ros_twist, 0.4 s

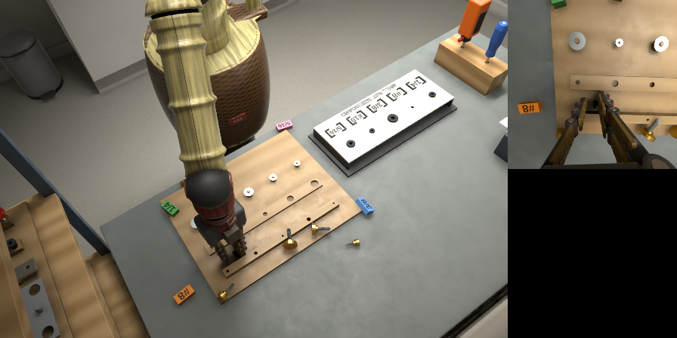R 621 -203 30, 0 0 -100, -18 98 0, 23. Base. Camera 1026 -256 891, -55 19 -81, 45 89 -9

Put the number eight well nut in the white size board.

twist: {linear: {x: 0.000, y: 0.000, z: 0.030}, angular: {x: 0.00, y: 0.00, z: 0.00}}
gripper: {position: 0.023}
cmd_vel: {linear: {x: 0.000, y: 0.000}, angular: {z: 0.000}}
